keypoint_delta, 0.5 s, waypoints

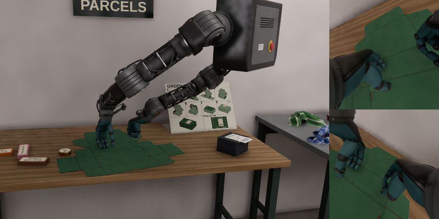R -155 555 1549, -22 97 -9, -59 -6 81, 0, tips 16 40 105, 19 51 107, 6 44 65, -10 43 58. L -258 567 1481, 24 92 -29, 58 -38 -72, 53, tips 15 -13 124, 21 -82 125, 4 -81 125, -13 -81 122. Base. Camera 597, 1 25 97, 100 -3 0

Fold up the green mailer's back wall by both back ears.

R541442517502500498502500498t501499500i501500500m500501499r500500499 L510518493509489488505500491t500500500i501501501m500500500r500500500 B500500500
